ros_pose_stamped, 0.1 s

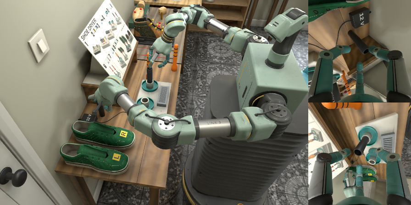R 514 -169 221, 39 7 -92, -62 75 -21, 52, tips 0 -33 146, 30 17 146, -30 17 146. L 721 62 151, 41 -42 -81, 90 33 29, 52, tips 0 34 146, 29 -17 147, -30 -17 147. Base. Camera 369 772 951, 10 -67 -73, -99 -15 1
right_pose: {position: {x: 0.5136, y: -0.1692, z: 0.2209}, orientation: {x: -0.349, y: 0.915, z: -0.038, w: 0.198}}
right_gripper: {position: 0.0518}
right_thumb: {thumb_x: 0.0000, thumb_y: -0.0334, thumb_z: 0.1460}
right_index: {index_x: 0.0297, index_y: 0.0165, index_z: 0.1464}
right_middle: {middle_x: -0.0299, middle_y: 0.0168, middle_z: 0.1462}
left_pose: {position: {x: 0.7210, y: 0.0617, z: 0.1509}, orientation: {x: 0.577, y: 0.756, z: -0.041, w: 0.306}}
left_gripper: {position: 0.0520}
left_thumb: {thumb_x: 0.0000, thumb_y: 0.0340, thumb_z: 0.1465}
left_index: {index_x: 0.0295, index_y: -0.0169, index_z: 0.1465}
left_middle: {middle_x: -0.0296, middle_y: -0.0167, middle_z: 0.1466}
base: {forward: 0.0000, left: 0.0000, turn_left: 0.000}

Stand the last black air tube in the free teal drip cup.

right_pose: {position: {x: 0.4788, y: -0.1884, z: 0.2175}, orientation: {x: -0.378, y: 0.886, z: 0.046, w: 0.264}}
right_gripper: {position: 0.0514}
right_thumb: {thumb_x: 0.0000, thumb_y: -0.0335, thumb_z: 0.1460}
right_index: {index_x: 0.0298, index_y: 0.0165, index_z: 0.1464}
right_middle: {middle_x: -0.0294, middle_y: 0.0164, middle_z: 0.1461}
left_pose: {position: {x: 0.7208, y: 0.0619, z: 0.1509}, orientation: {x: 0.577, y: 0.756, z: -0.041, w: 0.305}}
left_gripper: {position: 0.0525}
left_thumb: {thumb_x: 0.0000, thumb_y: 0.0338, thumb_z: 0.1462}
left_index: {index_x: 0.0298, index_y: -0.0170, index_z: 0.1466}
left_middle: {middle_x: -0.0299, middle_y: -0.0168, middle_z: 0.1467}
base: {forward: 0.0000, left: 0.0002, turn_left: 0.000}
